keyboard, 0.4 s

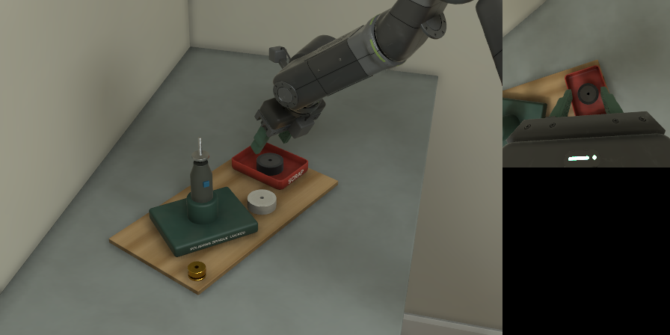R 39 752 1207, -32 87 37, 79 3 61, 55. Camera 828, 0 56 83, 100 0 0

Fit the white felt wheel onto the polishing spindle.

> a4 r4 s29 k17 e28 j13 z9
